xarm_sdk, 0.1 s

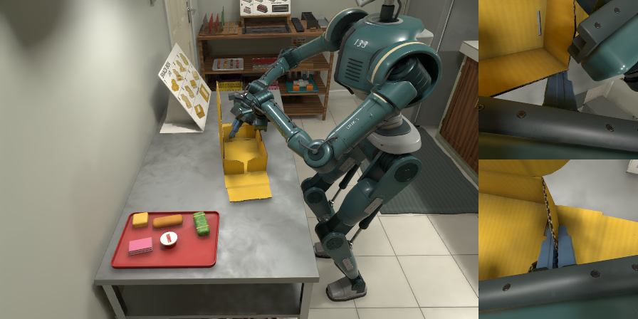R 521 -127 825, 57 29 -77, 43 -90 -2, 3. L 403 -99 863, -4 -55 -83, -18 -82 55, 0. Base. Camera 561 1042 1533, -5 -81 -58, -100 8 -4
right.set_servo_cartesian([521.0, -126.6, 824.5, -178.7, -39.4, 24.9])
right.set_gripper_position(24)
left.set_servo_cartesian([402.6, -99.5, 862.9, 146.5, -3.6, -9.9])
left.set_gripper_position(0)
base.move(0.0, 0.0, 0.0)

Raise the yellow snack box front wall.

right.set_servo_cartesian([519.2, -127.8, 813.5, -179.8, -40.0, 26.3])
right.set_gripper_position(45)
left.set_servo_cartesian([404.5, -98.5, 861.8, 146.6, -3.6, -9.8])
base.move(0.1, 0.0, 0.0)
